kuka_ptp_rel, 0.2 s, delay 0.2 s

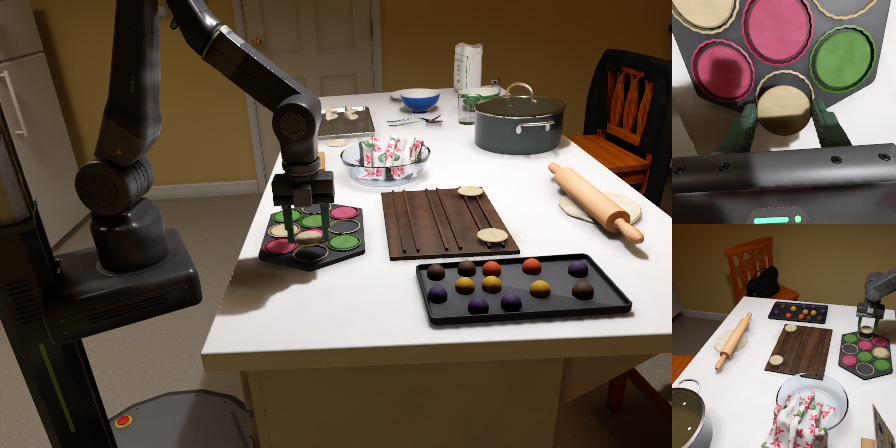R joints 32 29 102 0 49 -96, 368 -273 54, 0 0 -100, 90 -44 0, 56. Torso joints 441. Base. Camera 55 -1146 503, 36 83 -42, 90 -42 -7

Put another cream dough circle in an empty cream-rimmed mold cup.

PTP_REL {A1 -0.02, A2 0.76, A3 0.28, A4 0.00, A5 -1.04, A6 0.03}
GRIP(55.4)
